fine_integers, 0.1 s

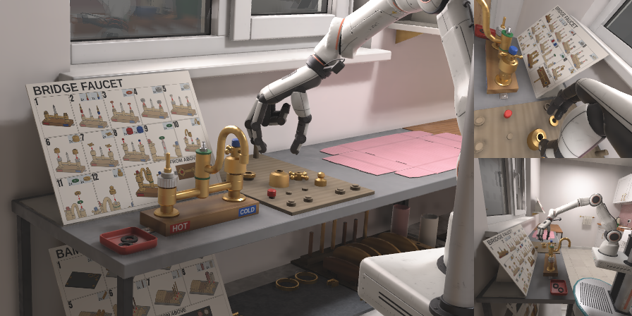R 687 101 109, -2 2 -100, 46 89 1, 54, tips 21 29 176, 34 104 178, 8 104 178, -14 57 93, -31 55 85. Base. Camera -927 921 559, 88 -39 -26, -39 -92 4
68737,10140,10898,-7322,-30316,-175,5434,2114,2856,17649,3390,10394,17820,850,10446,17757,-1378,5718,9332,-3060,5545,8460,0,0,0

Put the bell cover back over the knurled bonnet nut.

69613,8891,9688,-7382,-30390,-101,5418,2123,2859,17651,3375,10360,17803,848,10395,17756,-1385,5750,9249,-3036,5543,8473,-19,2,0
